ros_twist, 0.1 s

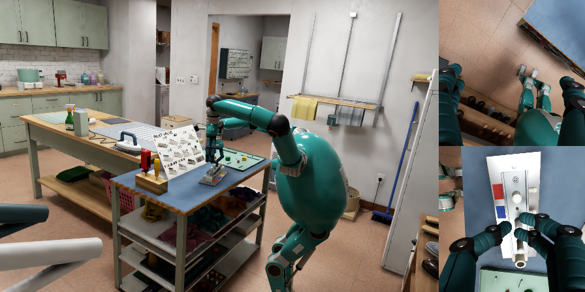R 542 -18 949, 0 0 -100, 100 0 0, 5, tips 0 -9 143, 12 18 145, -12 10 145. L 398 426 1156, 0 -1 -100, 35 -94 1, 126, tips 0 75 145, 12 -74 147, -12 -74 147. Base. Camera -93 1633 1597, 33 -90 -29, -93 -37 7

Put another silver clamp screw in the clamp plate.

right_twist: {linear: {x: -0.037, y: -0.265, z: -0.007}, angular: {x: -0.06, y: 0.00, z: -0.14}}
right_gripper: {position: 0.014}
right_thumb: {thumb_x: 0.000, thumb_y: -0.026, thumb_z: 0.005}
right_index: {index_x: 0.000, index_y: -0.022, index_z: 0.006}
right_middle: {middle_x: 0.000, middle_y: 0.015, middle_z: 0.005}
left_twist: {linear: {x: 0.000, y: 0.000, z: 0.000}, angular: {x: 0.00, y: 0.00, z: 0.00}}
left_gripper: {position: 0.126}
left_thumb: {thumb_x: 0.000, thumb_y: 0.000, thumb_z: 0.000}
left_index: {index_x: 0.000, index_y: 0.000, index_z: 0.000}
left_middle: {middle_x: 0.000, middle_y: 0.000, middle_z: 0.000}
cmd_vel: {linear: {x: 0.000, y: 0.000}, angular: {z: 0.00}}
